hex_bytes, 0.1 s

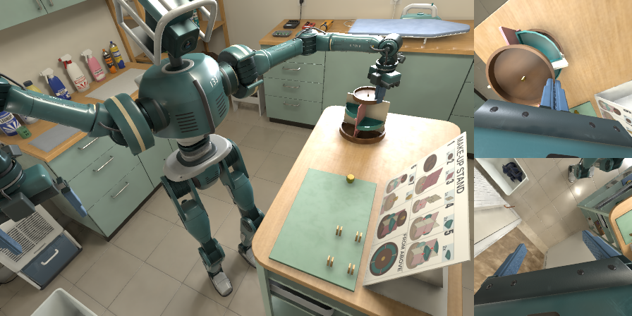R -420 394 308, 0 100 0, 79 0 61, 110. L 467 614 956, -1 100 0, 33 0 -94, 2. Base. Camera 1667, -10 65 75, 99 14 0

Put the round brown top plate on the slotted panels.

8008008008008008000007FF800804800800800D8B800800800
